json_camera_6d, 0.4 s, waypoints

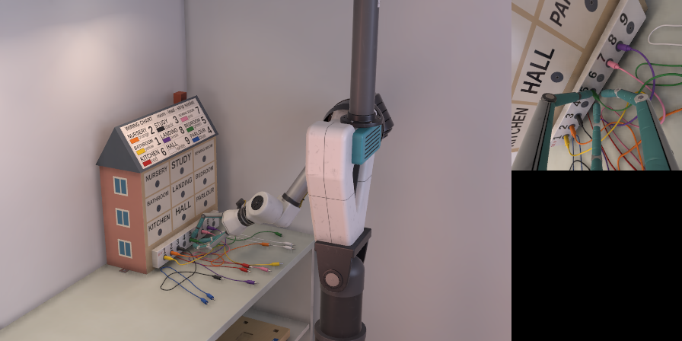R -186 222 2328, -74 39 55, 49 87 3, 21, tips 0 -17 200, 15 8 200, -15 9 200. Base. Camera 1011, -1 -94 -33
{"arm": {"position": [-0.186, 0.222, 2.328], "rotation": [0.468, -0.292, 0.834, 0.486, 0.873, 0.033], "gripper": 0.021, "thumb": [0.000, -0.017, 0.200], "index": [0.015, 0.008, 0.200], "middle": [-0.015, 0.009, 0.200]}, "base": [0.000, 0.000, 0.000]}

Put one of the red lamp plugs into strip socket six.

{"arm": {"position": [-0.139, 0.218, 2.290], "rotation": [0.524, -0.200, 0.828, 0.468, 0.880, -0.084], "gripper": 0.020, "thumb": [0.000, -0.016, 0.199], "index": [0.013, 0.008, 0.200], "middle": [-0.014, 0.008, 0.199]}, "base": [0.000, 0.000, 0.000]}
